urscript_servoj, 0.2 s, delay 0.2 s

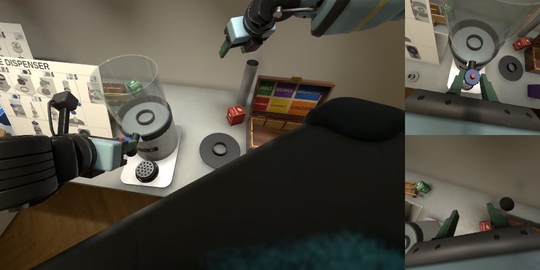R joints 148 67 -119 118 -107 67 62, 535 -350 280, 58 -6 -81, -11 -99 -1, 65. L joints 129 35 -108 137 -125 60 77, 416 40 214, 50 -39 -78, -62 -79 0, 35. Torso joints 443. Base. Camera 154 -34 543, 49 -27 -83, -48 -88 0
servoj([2.5787, 1.1612, -2.0805, 2.0678, -1.8698, 1.1776, 1.0791]) # right
rq_move(104) # right
servoj([2.2593, 0.6048, -1.8805, 2.3859, -2.1873, 1.0497, 1.3473]) # left
rq_move(175) # left
set_torso([0.443])
set_base([0.000, 0.000, 0.0000])

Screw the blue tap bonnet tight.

servoj([2.5779, 1.1598, -2.0810, 2.0672, -1.8704, 1.1775, 1.0801]) # right
servoj([2.3490, 0.7085, -2.0203, 2.2682, -1.8029, 0.6156, 0.5440]) # left
rq_move(189) # left
